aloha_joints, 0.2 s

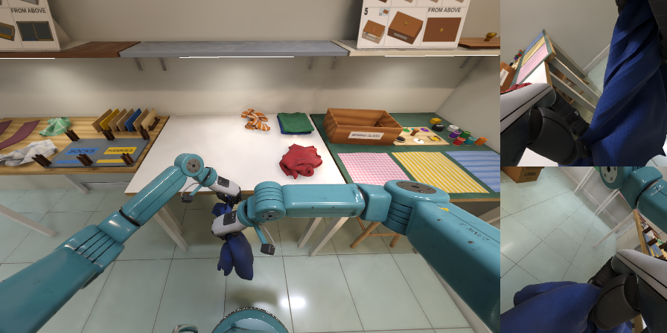R joints 70 21 -91 110 58 -52 5, 352 59 828, 0 0 -100, 8 100 0, 0, tips -4 49 117, 19 33 118, 7 51 127. L joints 48 20 -44 82 69 -76 -52, 490 66 799, 0 0 -100, -3 100 0, 0, tips 2 -39 123, 20 -43 123, 7 -54 126. Torso joints 283. Base. Head -1 46. Camera 158 -1 1339, 70 -1 -72, -2 -100 0
[0.832, 0.355, -0.775, 1.437, 1.201, -1.326, -0.906, 0.00, 0.002, -0.039, 0.123, 0.020, -0.043, 0.123, 0.007, -0.054, 0.126, 1.219, 0.375, -1.580, 1.921, 1.019, -0.907, 0.083, 0.00, -0.004, 0.049, 0.117, 0.019, 0.033, 0.118, 0.007, 0.051, 0.127, 0.283, 0.000, 0.000, 0.000, -0.017, 0.800]

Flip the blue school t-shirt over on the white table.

[0.837, 0.353, -0.773, 1.431, 1.204, -1.327, -0.909, 0.00, 0.018, -0.069, 0.109, 0.019, -0.028, 0.114, 0.005, -0.041, 0.119, 1.219, 0.373, -1.580, 1.926, 1.020, -0.908, 0.085, 0.00, 0.017, 0.067, 0.111, 0.018, 0.029, 0.115, 0.005, 0.036, 0.119, 0.283, 0.000, 0.000, 0.000, -0.017, 0.800]
